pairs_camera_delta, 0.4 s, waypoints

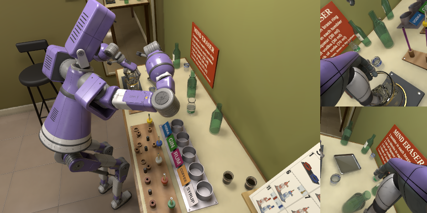R 9 -187 1194, 5 72 69, 43 -64 64, 96, tips 15 -10 123, 21 105 124, 4 106 125, -13 106 122. L -184 -183 1414, 4 72 69, -99 -6 13, 40, tips 14 -19 125, 24 -74 125, 6 -74 125, -10 -40 64. Base. Camera 956, -4 -72 -69

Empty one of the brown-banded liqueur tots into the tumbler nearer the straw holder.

R: position x=+23 y=+35 z=-22 rotation rx=+2.2 ry=+4.8 rz=+5.7 grip=-29 thumb thumb_x=+0 thumb_y=+15 thumb_z=+1 index index_x=+0 index_y=-19 index_z=+1 middle middle_x=+0 middle_y=-20 middle_z=+0 ring ring_x=+0 ring_y=-19 ring_z=+0 | L: position x=-14 y=-32 z=-8 grip=+1 thumb thumb_x=+0 thumb_y=+0 thumb_z=+0 index index_x=+0 index_y=+0 index_z=+0 middle middle_x=+0 middle_y=+0 middle_z=+0 ring ring_x=+0 ring_y=+0 ring_z=+2 | base forward=+0 left=+0 turn_left=+0.0
